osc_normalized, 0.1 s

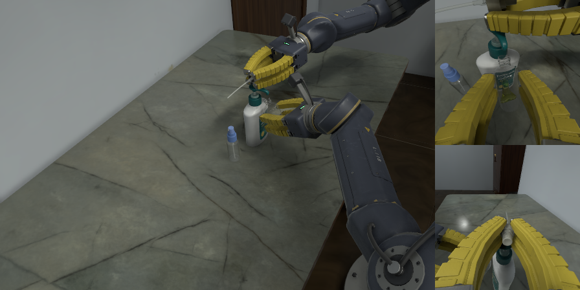R 586 -63 956, 64 76 -14, 77 -64 0, 4. L 531 -49 856, 65 -61 -46, -63 -77 13, 36. Camera 458 677 1410, 23 -72 -66, -97 -21 -12

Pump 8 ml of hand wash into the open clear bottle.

[0.000, 0.000, -0.026, 0.000, 0.000, 0.000, 0.99, 0.000, 0.000, 0.000, 0.000, 0.000, 0.000, 0.94]
